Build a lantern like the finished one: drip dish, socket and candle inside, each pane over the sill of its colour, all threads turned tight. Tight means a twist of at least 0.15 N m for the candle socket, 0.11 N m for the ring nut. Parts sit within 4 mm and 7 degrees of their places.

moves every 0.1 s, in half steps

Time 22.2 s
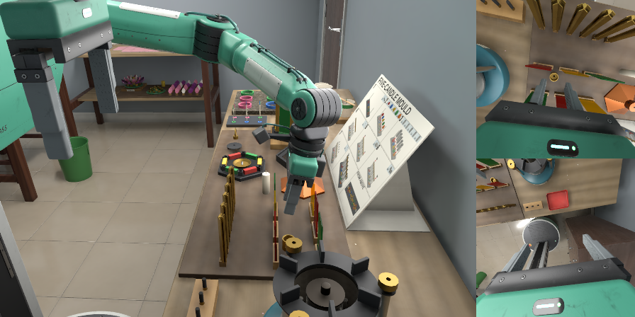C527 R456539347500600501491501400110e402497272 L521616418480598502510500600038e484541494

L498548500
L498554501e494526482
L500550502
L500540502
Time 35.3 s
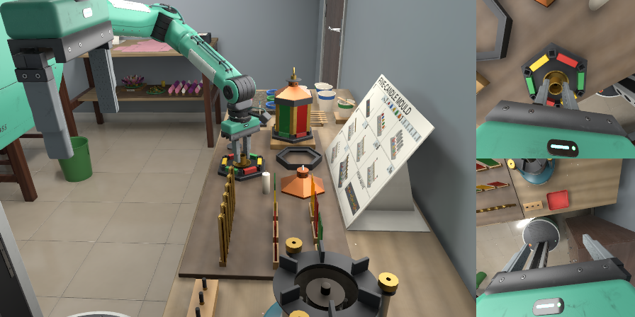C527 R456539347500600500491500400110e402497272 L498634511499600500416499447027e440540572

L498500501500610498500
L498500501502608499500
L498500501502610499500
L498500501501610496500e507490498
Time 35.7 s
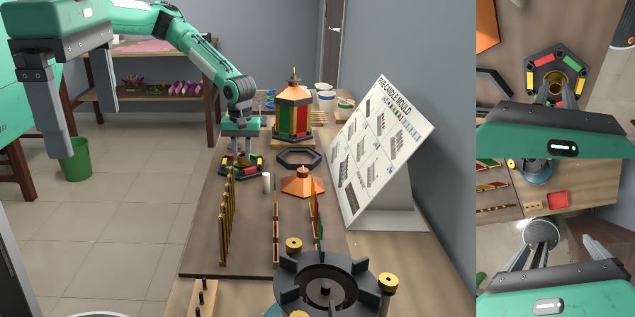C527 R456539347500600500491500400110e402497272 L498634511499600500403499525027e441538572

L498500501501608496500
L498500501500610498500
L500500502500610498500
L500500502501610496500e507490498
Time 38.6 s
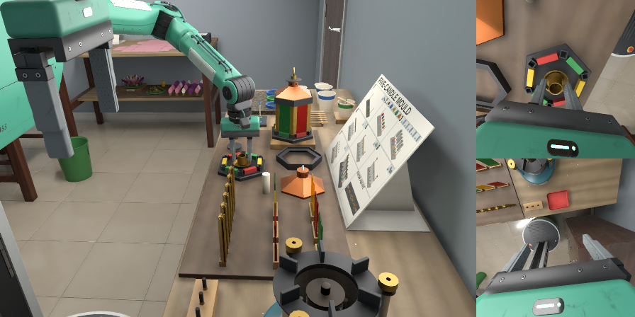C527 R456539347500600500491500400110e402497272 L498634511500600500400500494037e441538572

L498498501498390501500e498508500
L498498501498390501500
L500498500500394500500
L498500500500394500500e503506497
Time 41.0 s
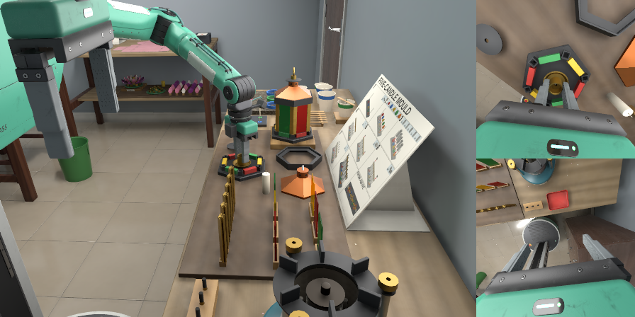C527 R456539347500600500491500400110e402497272 L498634511500600500544500410027e439542573

L498498500500612498500
L498498501500610498500e509490496
L498498501500610498500
L498498501502610499500
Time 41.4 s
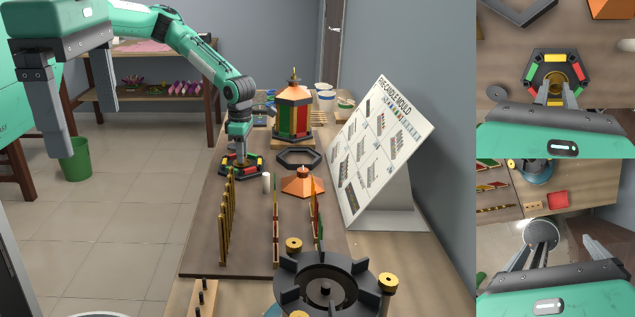C527 R456539347500600500491500400110e402497272 L498634511500600500463499407027e440540572

L498498501502610499500
L498498501500610498500e507490498
L498500501502610499500
L498500501502610499500
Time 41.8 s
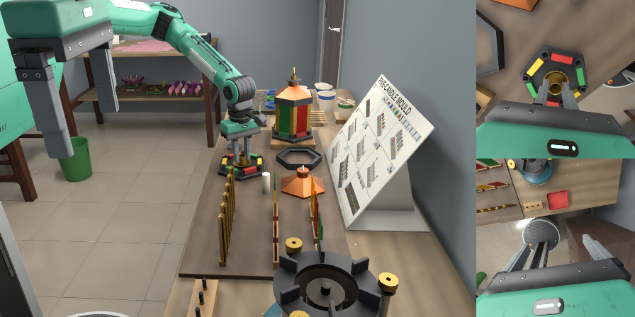C527 R456539347500600500491500400110e402497272 L498634511499600500406499465027e441539572

L498500501500612498500
L498500501500612498500e509490496
L498500501501610496500
L500500502501610496500
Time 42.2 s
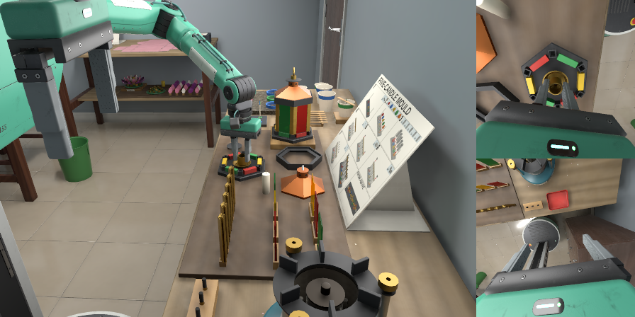C527 R456539347500600500491500400110e402497272 L498634511499600500411499545027e442537572

L500500502501612496500
L500500502500612498500e507490498
L500500502500610498500
L500500502500612498500
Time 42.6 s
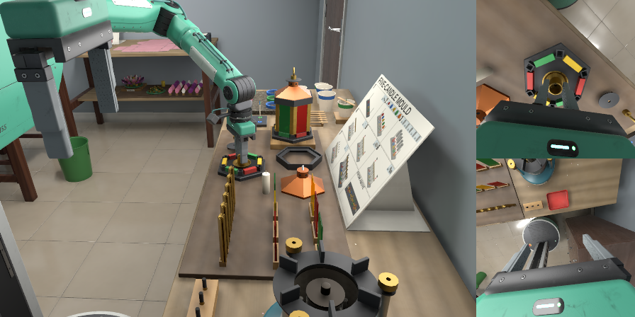C527 R456539347500600500491500400110e402497272 L498634511499600500474500597027e443535571

L500500500500610498500
L500500500501598496500e507488498
L500500500501576496500
L500500500500550498500
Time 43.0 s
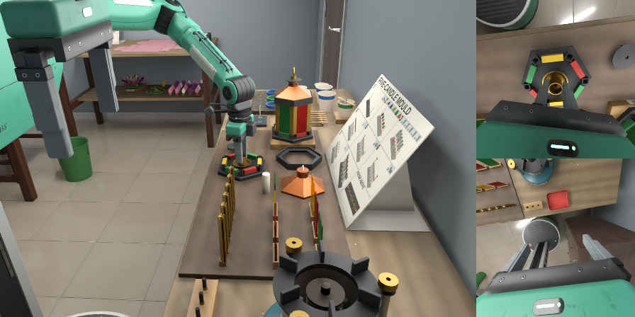C527 R456539347500600500491500400110e402497272 L498634511500600500543500590027e444533571

L498500500500522500500
hold
hold
L498500500500500500510
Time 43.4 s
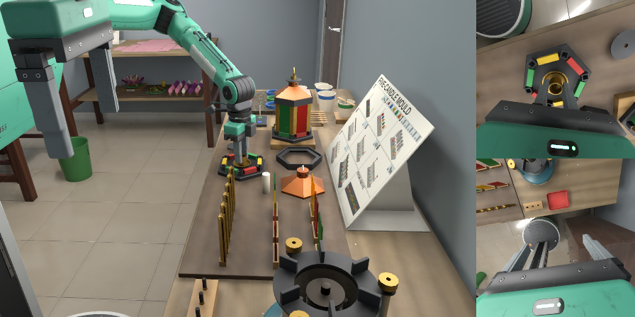C527 R456539347500600500491500400110e402497272 L498634511500600500552500585027e444533571

hold
hold
hold
L500496500500494498500
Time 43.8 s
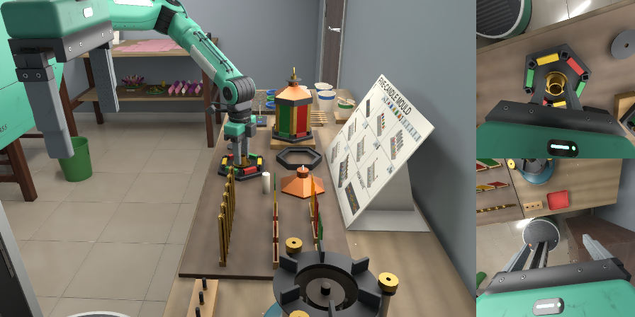C527 R456539347500600500491500400110e402497272 L498634511500600500552500585037e444533571

L500496500500476500500
L498498500500452500500
L498498500498424500500
L498500501498402500500
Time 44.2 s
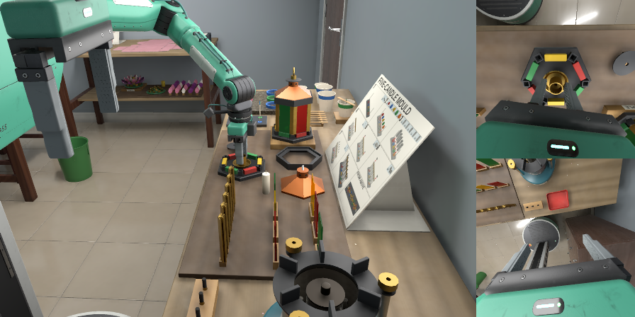C527 R456539347500600500491500400110e402497272 L498634511500600500519500598037e443534572

L498498501500392500500e500508498
L498498500500390502500
L499498498498388501500
L498500500500388500500e500508498
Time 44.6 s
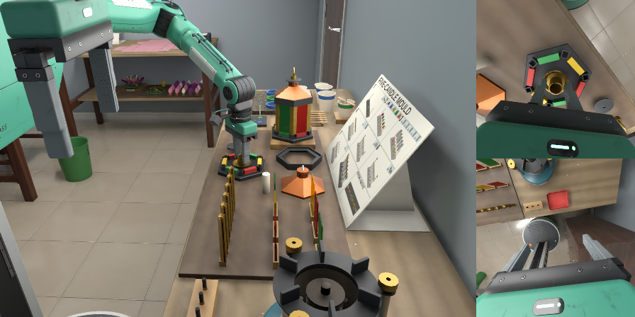C527 R456539347500600500491500400110e402497272 L498634511500600500442500581037e442536572

L498498501500388500500
L498498501500390500500
L498498501498390500500e500506498
L498498500498390500500
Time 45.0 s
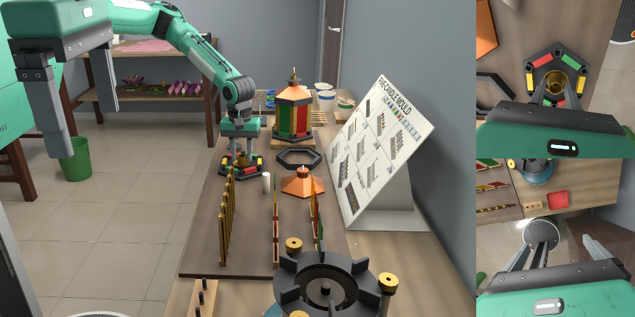C527 R456539347500600500491500400110e402497272 L498634511500600500401500512037e441538572

L498498500498390501500
L498500500500390502500
L500498500500390500500e500508498
L498498500500392500500
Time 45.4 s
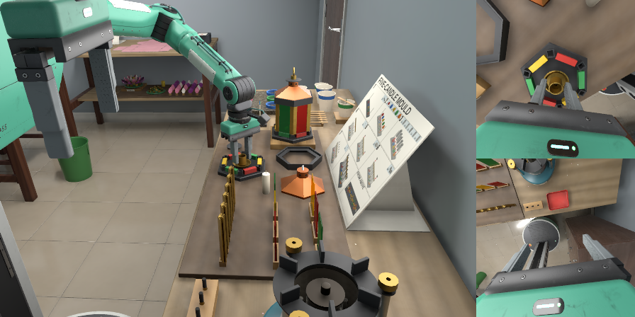C527 R456539347500600500491500400110e402497272 L498634511500600500425500434037e440540572

L498498500498390500500
L498498500498388500500e498506500
L498498501498390501500
L498498500498390501500
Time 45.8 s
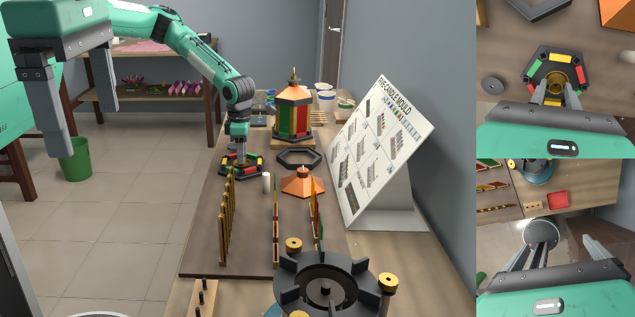C527 R456539347500600500491500400110e402497272 L498634511500600500497500400037e439541573

L498500500500390500500
L498498500500390500500e500506498
L498498500498388500500
L498498500498392500500
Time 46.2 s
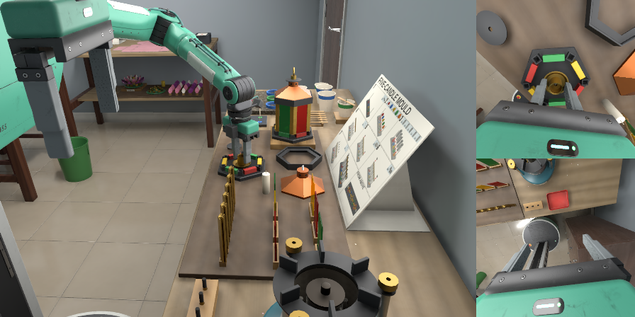C527 R456539347500600500491500400110e402497272 L498634511500600500572500431037e438543573

L498500500500414502500
L498498500500438500463
L498498500500466500500
L498498501500488500500
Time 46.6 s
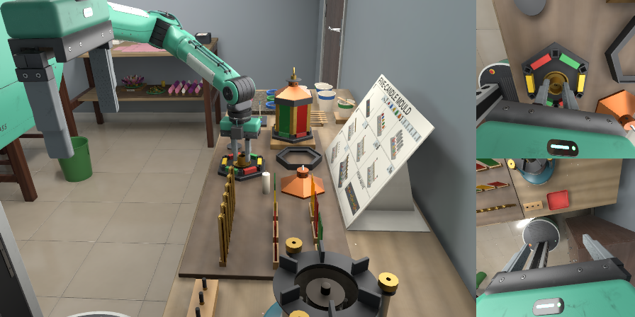C527 R456539347500600500491500400110e402497272 L498634511500600500596500472027e438545573

hold
L498498501500504500500
L498498501500524500500e506492500
L498498501500548500500
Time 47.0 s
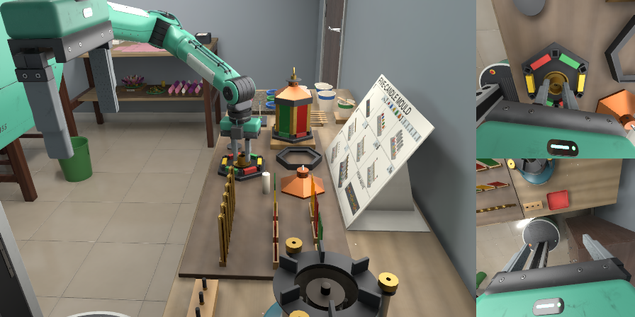C527 R456539347500600500491500400110e402497272 L498634511500600500594500466027e438544573

L498498500500576500500
L498498500500598498500
L498498500500608498500e507490498
L498498501500610498500
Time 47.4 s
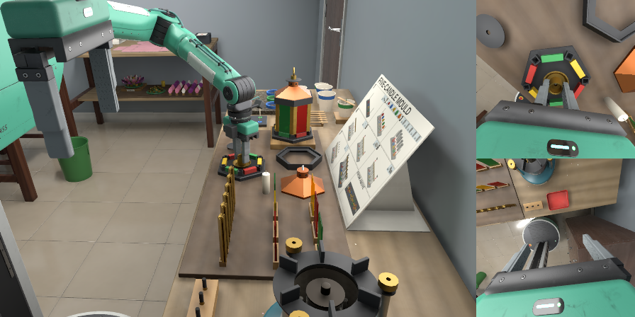C527 R456539347500600500491500400110e402497272 L498634511500600500553500415027e439542573

L498498501502612499500
L498498501500612498500
L498498501500610498500e509490496
L498498501502610499500
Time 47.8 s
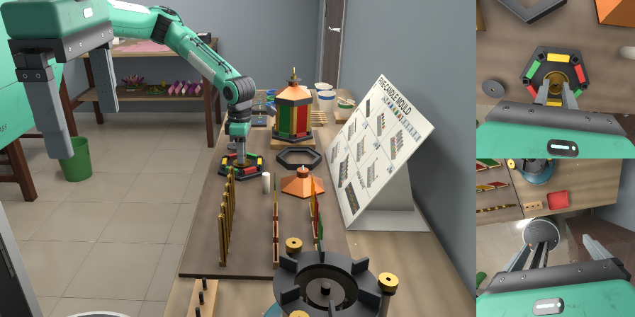C527 R456539347500600500491500400110e402497272 L498634511500600500472500404027e440541572

L498498500502610499500
L498498500502610499500
L498498501502612499500e509492496
L498498501502610499500
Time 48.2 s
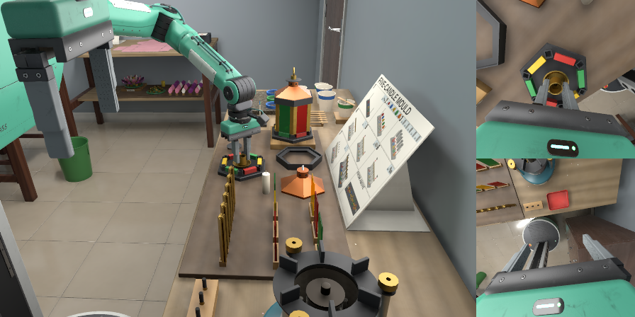C527 R456539347500600500491500400110e402497272 L498634511499600499410499456027e441539572

L498498501501612496500
L498498501501610496500e507490498
L498498501501610496500
L498498500501610496500
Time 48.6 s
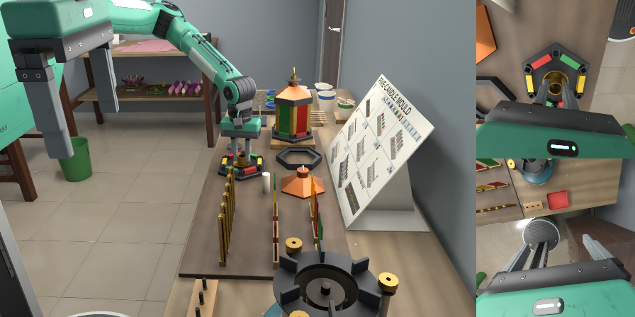C527 R456539347500600500491500400110e402497272 L498634511499600499407499537027e442537572

L498498500501610496500
L498498500501612496500e507488498
L498498500501610496500
L498498500500612498500
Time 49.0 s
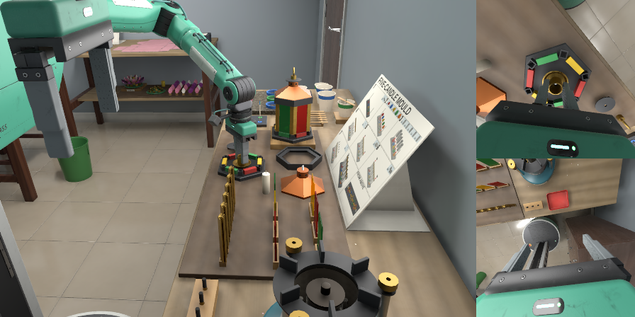C527 R456539347500600500491500400110e402497272 L498634511500600500464500593027e443535571

L498498500500612498500
L498498500500608498500
L498498500500588498500e510492494
L498498500500562498500
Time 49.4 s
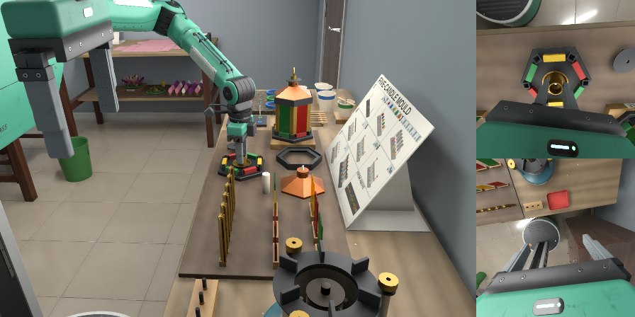C527 R456539347500600500491500400110e402497272 L498634511500600500538500592027e443534571

L498498500500534498500
hold
hold
L498498500500500500510
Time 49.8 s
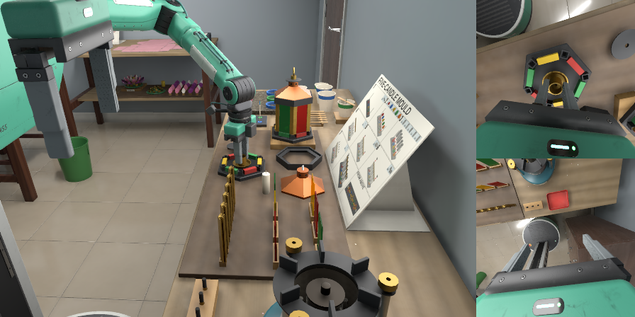C527 R456539347500600500491500400110e402497272 L498634511500600500552500586027e444533571

hold
hold
hold
L500498500500496498500
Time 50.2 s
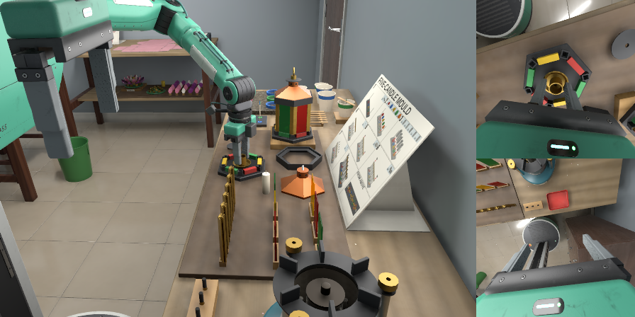C527 R456539347500600500491500400110e402497272 L498634511500600500552500586037e444534571

L498498501500476498500
L498498501500452500500
L498500500500424502500
L498500500500402502500e500504500
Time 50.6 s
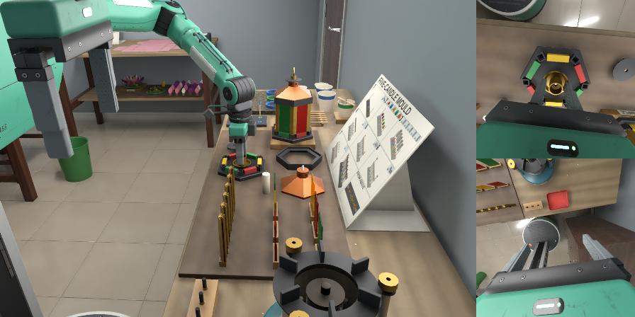C527 R456539347500600500491500400110e402497272 L498635511499600500511500599037e443535571

L500498500500392500500
L500498500500388500500
L498498501498390500500
L498498501498390500500e498506500
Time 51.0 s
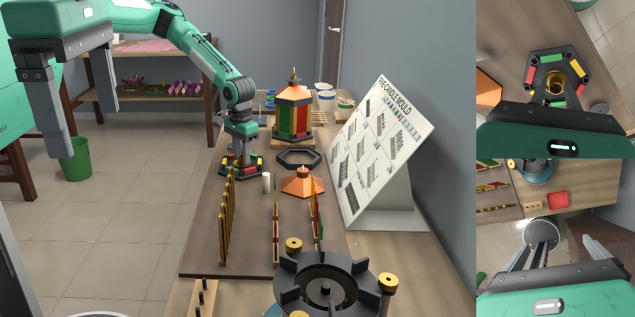C527 R456539347500600500491500400110e402497272 L498634511500600500434500575037e442536572

L498498500500388500500
L498498500500388500500
L498500500500390502500
L498498501498390501500e500508498
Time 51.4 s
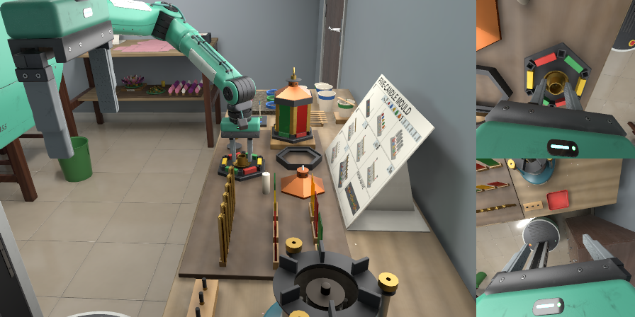C527 R456539347500600500491500400110e402497272 L498635511499600500400499502037e441538572

L498498500498390500500
L498498500500390500500
L498498500500390500500e500506498
L498498500500390500500
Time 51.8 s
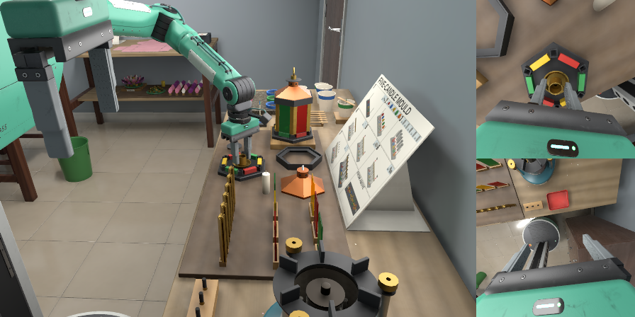C527 R456539347500600500491500400110e402497272 L498634511500600500431500428037e440540572

L498498500498390500500
L498500501498388501500
L498498501498388501500e500506498
L498498500500388500500
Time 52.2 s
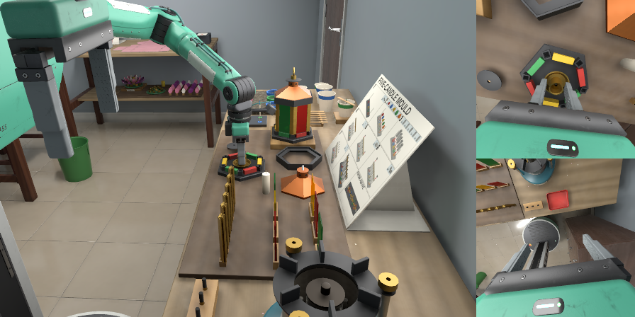C527 R456539347500600500491500400110e402497272 L498634511500600500508500400037e439541572

L498498500500390500500
L498498500498390500500
L500498500498388500500e498506500
L498498500498394500500
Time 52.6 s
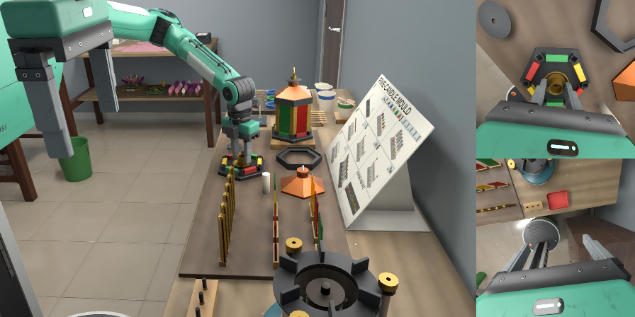C527 R456539347500600500491500400110e402497272 L498635511500600500579500438037e438543573

L498498500500414500500
L498500501500438502463
L498498500500466500500
hold
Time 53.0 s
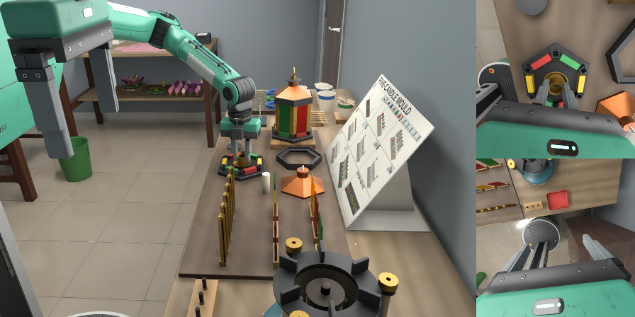C527 R456539347500600500491500400110e402497272 L498635511500600500596500473027e438544573

hold
L498498500500504500500
L498498500500522500500
L498498500500548500500
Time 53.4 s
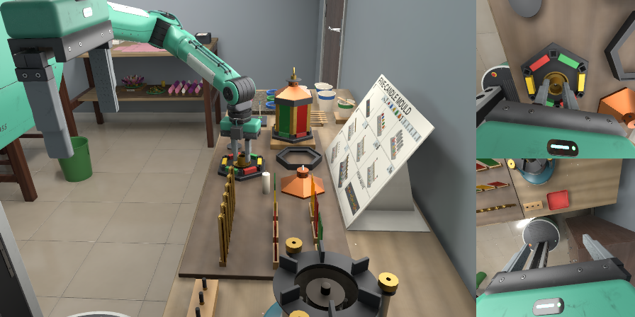C527 R456539347500600500491500400110e402497272 L498635511500600500593500462027e438544572

L498498500500578500500e506490500
L498498500500600500500
L498498500500608498500
L498498500500610498500e506488500
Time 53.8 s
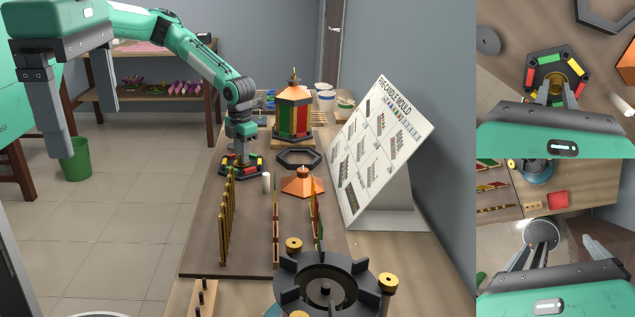C527 R456539347500600500491500400110e402497272 L498635511500600500543500410027e439543572

L498498500500608498500
L498498500500610498500
L498498501502612499500
L498498501502610499500
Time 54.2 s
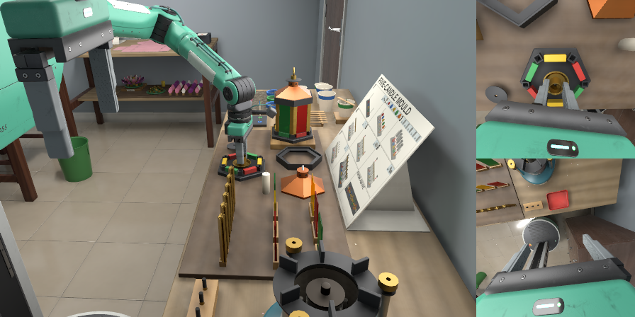C527 R456539347500600500491500400110e402497272 L498635511500600499462500407027e440541572

L498498501502610499500e509490496
L498498501502612499500
L498498501502610499500
L498498501502610499500
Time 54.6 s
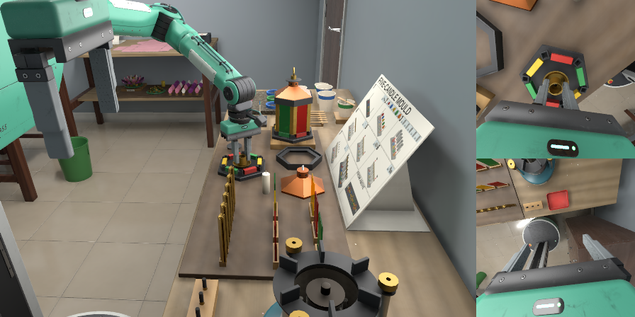C527 R456539347500600500491500400110e402497272 L498635511499600499406499465027e440539572

L498498501503612497500e509490496
L498498501503612497500
L500498502503608497500
L500498502500610498500
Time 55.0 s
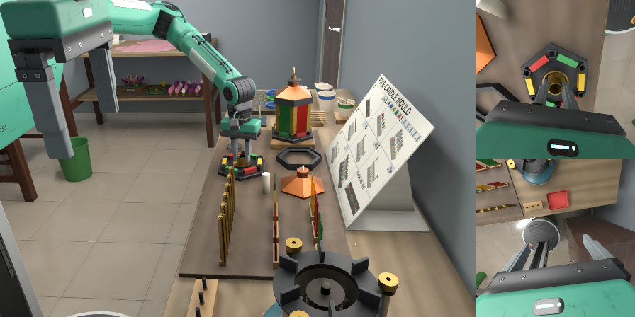C527 R456539347500600500491500400110e402497272 L498635511499600500411499546027e442538572

L500498502500610498500e509488496
L500498502500610498500
L500498502500610498500
L500498500501612496500
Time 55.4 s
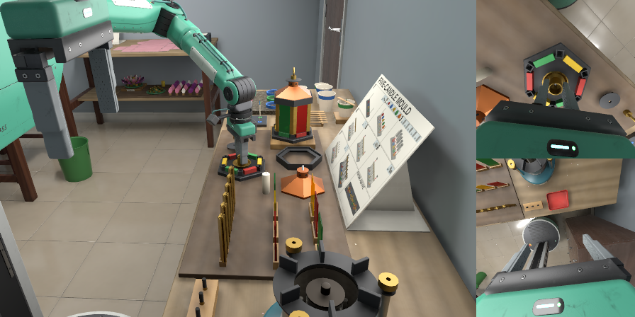C527 R456539347500600500491500400110e402497272 L498635511499600500474500596027e443536571

L500498500501610496500e507494496
L500498500500608498500
L500498500500588498500
L500498500500564498500
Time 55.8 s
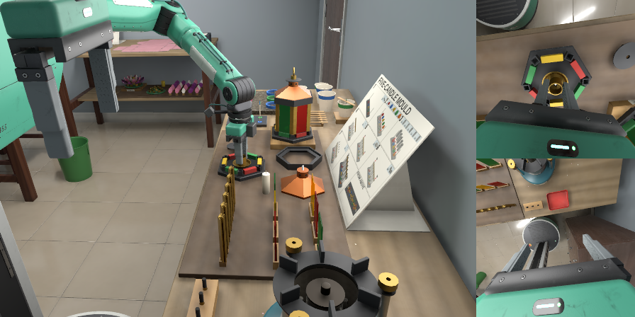C527 R456539347500600500491500400110e402497272 L498635511500600500544500590027e443534571

L500498500500534498500
hold
hold
L500498500500500500510
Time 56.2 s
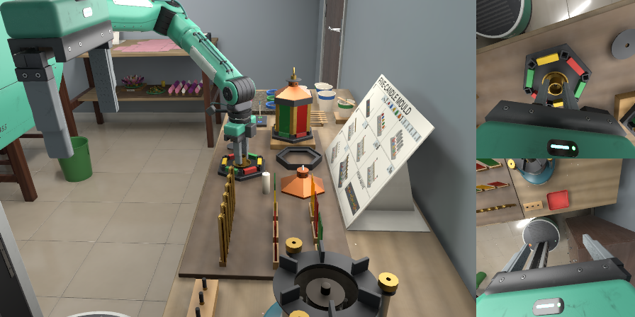C527 R456539347500600500491500400110e402497272 L498635511500600500552500585027e443534571

L500498500500500500509
hold
hold
L496500499500496498500
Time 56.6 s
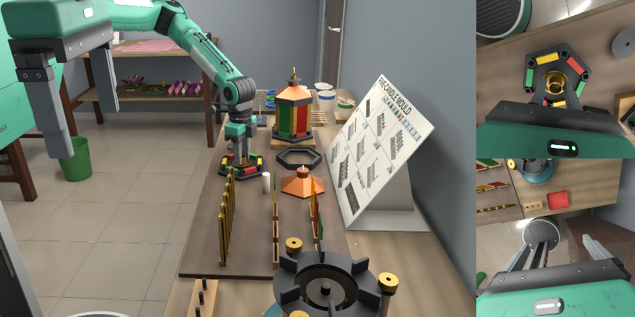C527 R456539347500600500491500400110e402497272 L498635511500600500552500585036e444534571

L496498499500476498500e505496497
L498498501500452500500
L498498500500424502500
L498498500498402500500
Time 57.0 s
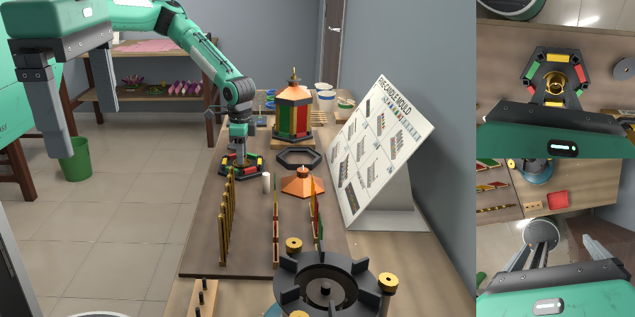C527 R456539347500600500491500400110e402497272 L498635511500600500511500599036e443534571

L498498501498392500500
L498498501500390500500e500508498
L498500500500388502500
L498498500498390501500
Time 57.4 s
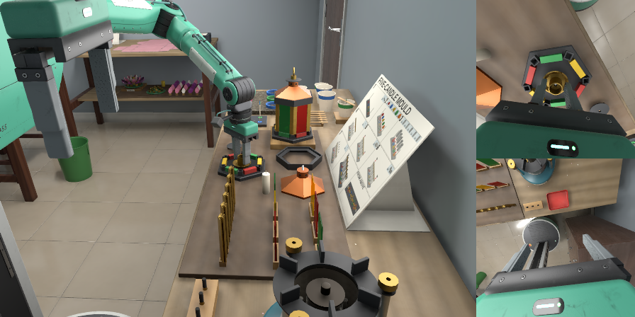C527 R456539347500600500491500400110e402497272 L498635511500600500434500575036e442536572

L498498501498390500500e500506498
L498498500500388500500
L498498500500388500500
L498500501500388502500
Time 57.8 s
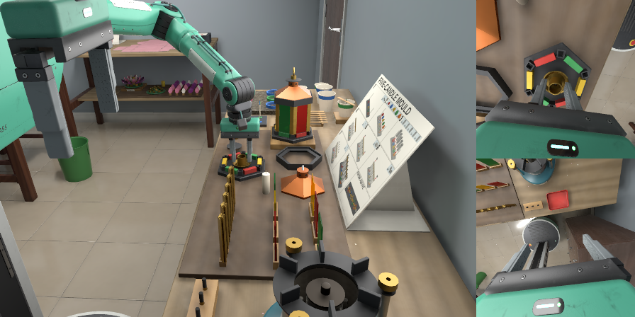C527 R456539347500600500491500400110e402497272 L498635511500600500400500502036e441538572

L498498500498388501500e500506498
L500498500498390500500
L498498500500390500500
L498498500500390502500
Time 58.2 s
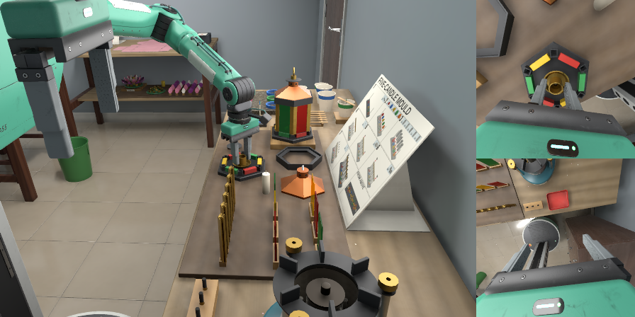C527 R456539347500600500491500400110e402497272 L498635511500600500432500427036e440540572

L498498500500388500500e500506498
L498498500500390500500
L498498500498390500500
L498500501498390500500
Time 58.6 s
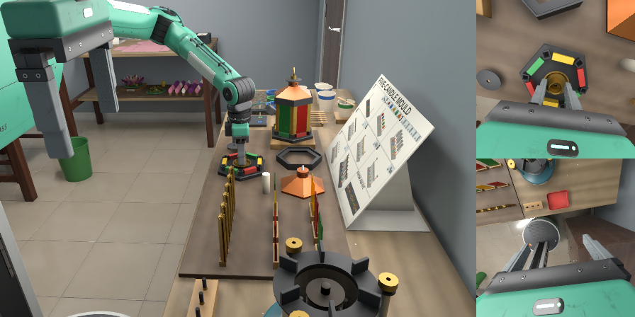C527 R456539347500600500491500400110e402497272 L498635511500600500508500400036e439542572

L498498501498390500500e500506498
L498498500498388500500
L498498500498390501500
L498498500500394502500
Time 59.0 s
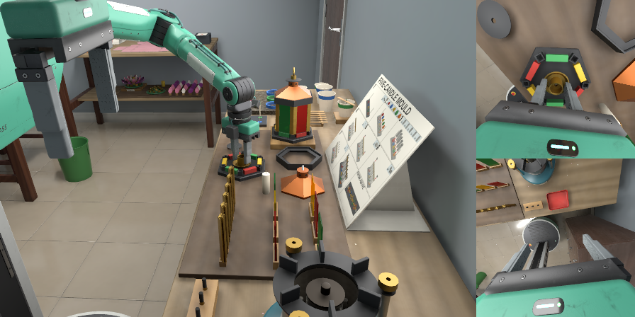C527 R456539347500600500491500400110e402497272 L498635511500600500579500438036e438543573

L500498500500412500500
L498498500500438500464e502500499
L498498501500466500500
L498498500
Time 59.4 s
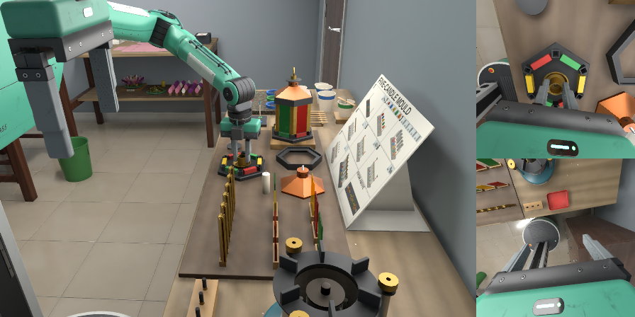C527 R456539347500600500491500400110e402497272 L498635511500600500596500474027e438544572

hold
L498498500500504500500
L498498500500524500500
L498498500500550500500
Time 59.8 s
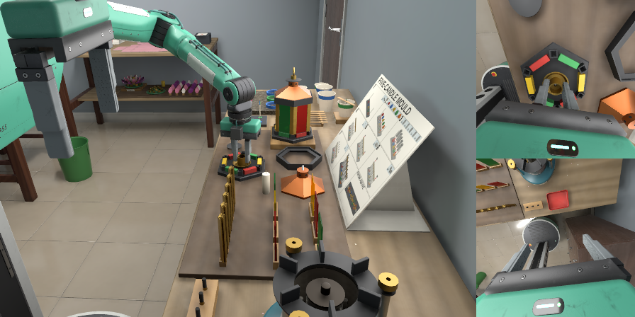C527 R456539347500600500491500400110e402497272 L498635511500600500592500462027e438544572

L498498500500582498500
L498498500500604498500
L498498500500614498500e509488498
L498498500500616498500
